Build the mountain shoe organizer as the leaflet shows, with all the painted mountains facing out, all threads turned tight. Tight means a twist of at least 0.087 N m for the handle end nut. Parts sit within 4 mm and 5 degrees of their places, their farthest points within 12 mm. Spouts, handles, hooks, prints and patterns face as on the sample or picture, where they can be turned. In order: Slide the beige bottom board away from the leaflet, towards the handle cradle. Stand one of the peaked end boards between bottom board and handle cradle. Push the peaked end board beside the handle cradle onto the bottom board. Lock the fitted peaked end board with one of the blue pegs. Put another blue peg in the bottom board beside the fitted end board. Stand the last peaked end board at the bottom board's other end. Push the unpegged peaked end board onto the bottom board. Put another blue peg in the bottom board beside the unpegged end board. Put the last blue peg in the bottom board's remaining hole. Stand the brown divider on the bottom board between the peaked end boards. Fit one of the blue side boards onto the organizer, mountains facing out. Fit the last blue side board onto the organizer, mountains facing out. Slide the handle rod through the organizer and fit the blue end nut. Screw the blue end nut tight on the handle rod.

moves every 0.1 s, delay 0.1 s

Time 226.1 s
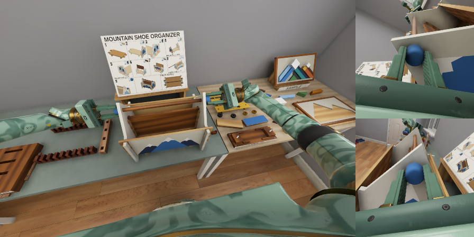C551 R536591352401500485486463592029e607578291 L440593335599502516502598482028e379550267

R500500499449500490500 L500500500548500508500
R500500500448500490500 L500499500548499509500
R500500499448500490500 L500499500549499509500e498506495
R500500499448501490500 L500499500549500509500
R500500499448500490500 L500499500548500509500
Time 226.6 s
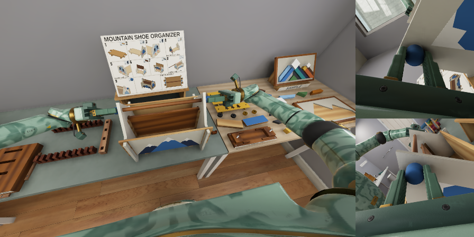C551 R536590352401500485488560579029e609574292 L440593335599501516488572568028e378555264

R500500499448500490500 L500500499548499508500
R500500499448500490500 L500500499549500508500
R500500499448500490500 L500499499549500509500
R500500499448500489500 L500499499549500509500
R500500499448500489500 L500499499549500508500e501506497
